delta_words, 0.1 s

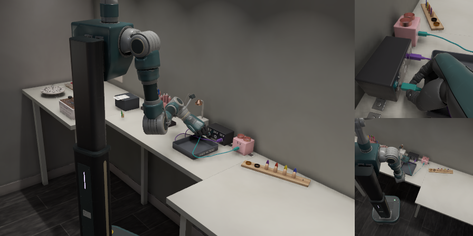R 180 786 1690, 48 81 34, 59 -1 -81, 0, tips 15 40 123, 15 61 126, 7 45 63, -10 43 56, -22 42 51. Base. Camera 823, 2 38 92, 100 -4 0

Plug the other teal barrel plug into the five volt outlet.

R right 6 up 2 away 9 tipaway 1t503525488i506468485m500500500r500500500l500500500 B500500500
